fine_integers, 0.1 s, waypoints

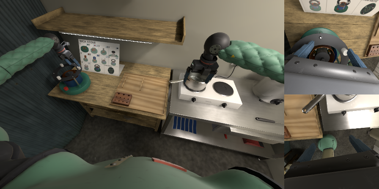R 587 -259 1123, 0 0 -100, 0 -100 0, 110. L 827 647 995, 7 -22 -97, -35 -92 18, 109. Base. Camera 134 6 1556, 60 5 -80, 9 -100 0
58706,-25929,112317,31414,-3,-45,11000,82698,64687,99549,28904,-5071,1514,10896,0,0,0

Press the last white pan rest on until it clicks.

58717,-25656,112375,31411,-2,-16,11000,82637,64830,100121,28905,-5065,1565,10978,-4,-70,-1
